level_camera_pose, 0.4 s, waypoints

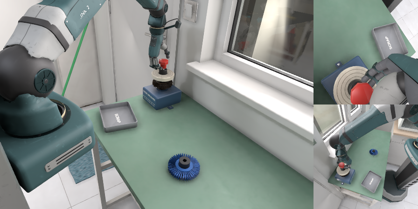R 44 412 992, 42 80 43, -55 60 -57, 48, tips 15 16 124, 21 79 126, 4 79 125. Camera 625, 2 55 84, 100 -3 0
R511603498542580543445560443048t500500500i500500500m500500500

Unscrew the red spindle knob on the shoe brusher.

R511603498560580496420560505058t500494500i500504500m500504500
